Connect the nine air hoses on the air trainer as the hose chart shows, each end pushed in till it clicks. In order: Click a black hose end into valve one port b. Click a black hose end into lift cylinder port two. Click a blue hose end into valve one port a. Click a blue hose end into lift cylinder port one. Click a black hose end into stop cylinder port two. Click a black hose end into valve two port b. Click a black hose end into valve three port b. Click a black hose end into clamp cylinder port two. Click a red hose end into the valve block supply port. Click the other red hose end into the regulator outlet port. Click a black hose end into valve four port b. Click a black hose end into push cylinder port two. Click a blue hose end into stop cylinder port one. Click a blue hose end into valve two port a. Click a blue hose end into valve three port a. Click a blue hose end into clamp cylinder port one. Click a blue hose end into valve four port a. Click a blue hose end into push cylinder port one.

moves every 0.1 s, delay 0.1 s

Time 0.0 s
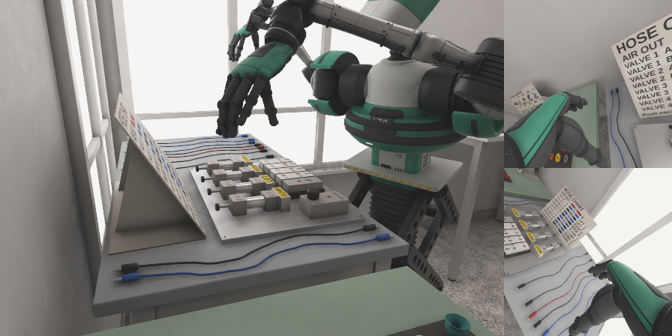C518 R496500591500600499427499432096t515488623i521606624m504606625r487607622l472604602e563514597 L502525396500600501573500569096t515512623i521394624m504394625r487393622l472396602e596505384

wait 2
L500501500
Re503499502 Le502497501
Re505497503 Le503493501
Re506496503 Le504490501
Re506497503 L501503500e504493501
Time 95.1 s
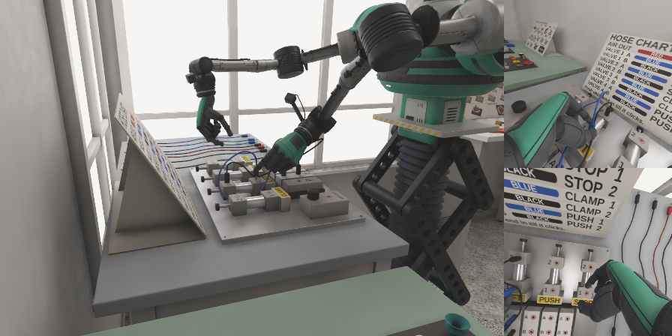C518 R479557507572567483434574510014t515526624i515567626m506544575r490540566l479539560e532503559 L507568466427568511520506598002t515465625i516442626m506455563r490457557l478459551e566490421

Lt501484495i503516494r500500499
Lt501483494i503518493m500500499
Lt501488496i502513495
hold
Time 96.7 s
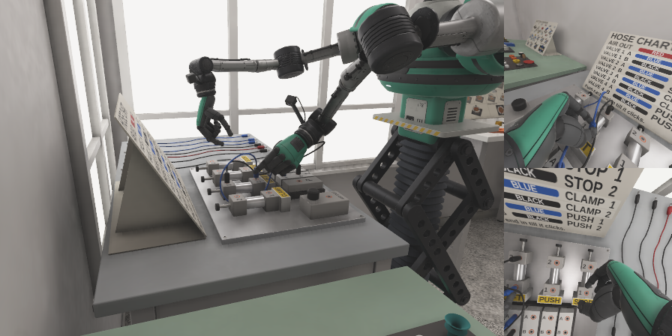C518 R479557507572567483434574510014t515526624i515567626m506544575r490540566l479539560e532503559 L507569466427567511520506598000t516464625i516443626m506455562r490457556l478459551e566491421

L500503500
hold
hold
L500505500t502470487i506531485
L501508500t502469486i506531484
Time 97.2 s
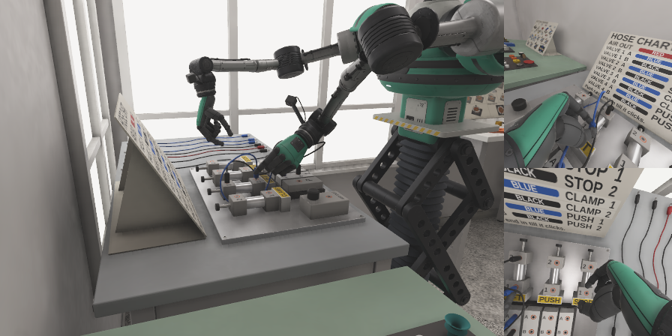C518 R479557507572567483434574510014t515526624i515567626m506544575r490540566l479539560e532503559 L507569466427567511520506598000t516464625i516443626m506455562r490457556l478459551e566491421

L501509500
L501510500
L500511500
L500511500
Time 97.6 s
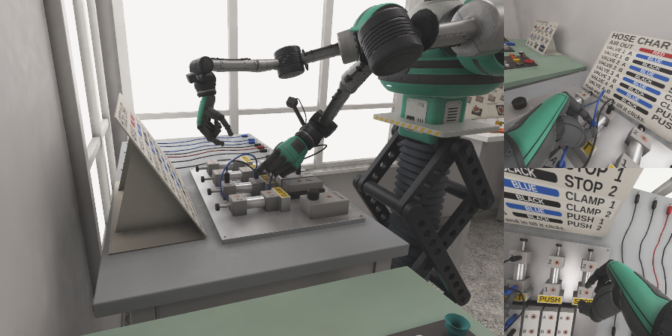C518 R480557507572567483434574510014t515526624i515567626m506544575r490540566l479539560e532503559 L507571465426567511520506598000t519464624i516442626m506455562r490457556l478459551e566492422

L500511500
L500510500
hold
hold
hold
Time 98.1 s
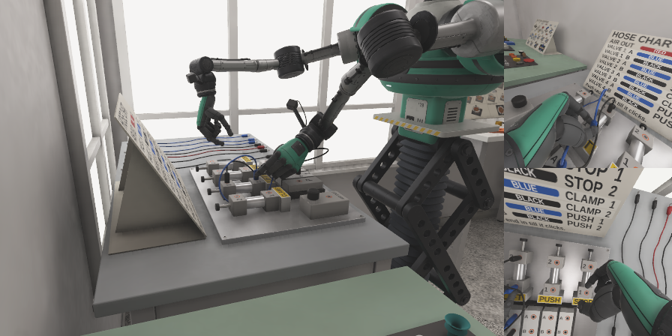C518 R480557507572567483434574510014t515526624i515567626m506544575r490540566l479539560e532503559 L507572465426567511520506598000t520463624i516443626m506455562r490457556l478459551e566493422

L500504500
L500501500
L499499500
L500497500
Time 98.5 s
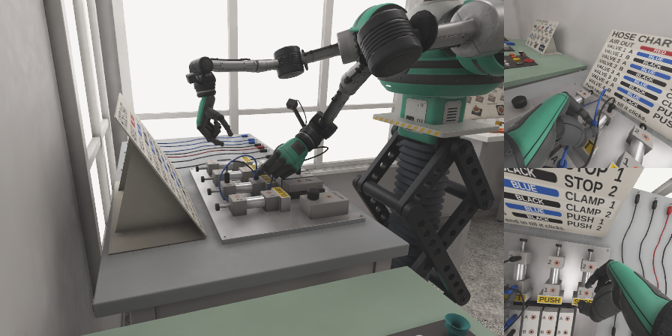C518 R479558507572567483434574510014t515526624i515567626m506544575r490540566l479539560e532503559 L507571465427567511520506598000t519463624i516443626m506455562r490457556l478459551e566492422

hold
L500498500t500473488i505528486
Lt502486494i503517492
Lt503492497i502511496m500500501r500500501
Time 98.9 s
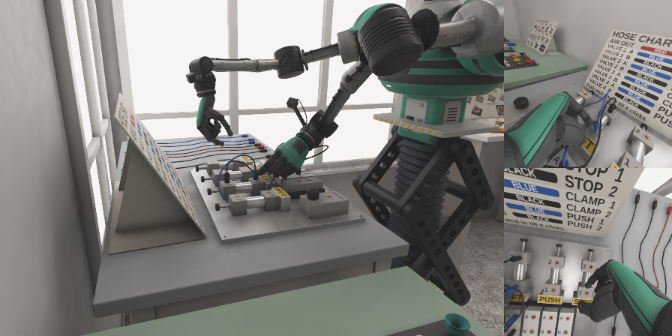C518 R480557506572567483434574510014t515526624i515567626m506544575r490540566l479539560e532503559 L508571465427568511520506598000t514457622i517448624m506455562r490457556l478459551e566492421

Lt501506502i499499501m500501512r500503510l501502509
Lt501510502i498491501m500501509r500502507l501502506
L497500501t501515501i498485500
Lt500513501i498482500m500500503r500500502l500500502
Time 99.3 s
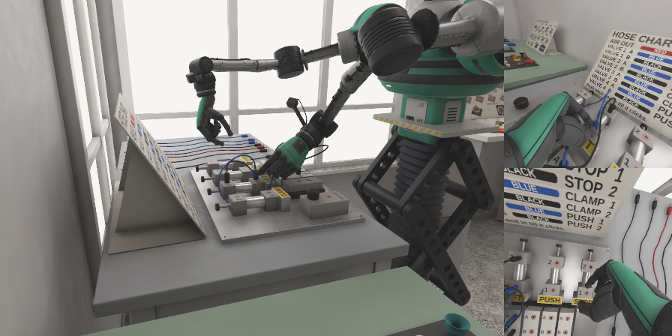C518 R479557507572567483434574510014t515526624i515567626m506544575r490540566l479539560e532503559 L508571465427568511520506598002t515466624i516441625m506456572r490459563l479461557e566492422

L499501500t500508500i499489500m500500502
L502498499i500497500r500500502
L507492498i500502500m500500501r500500502l500500501
L511483497
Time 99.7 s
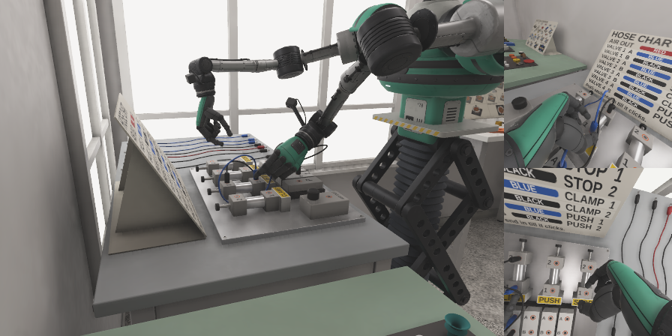C518 R479558507572567483434574510014t515526624i515567626m506544575r490540566l479539560e532503559 L508570465427568511520506598015t515474624i515431625m507456574r490459565l479461559e566491421

L514474496
L512467495503499499500
L506463495509498496500
L499464498516497493500
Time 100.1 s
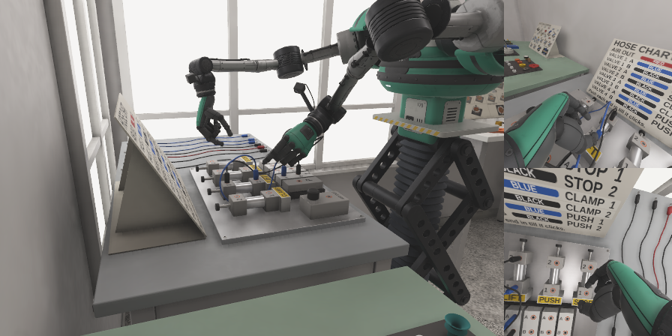C518 R479557507572567483434574510014t515526624i515567626m506544575r490540566l479539560e532503559 L513557463429569514519500598014t515474624i515433625m507457574r490460566l479461559e568483413

L493470502522496491500
L489477506525497490500
L487481510526498490500
L487484514526499490500
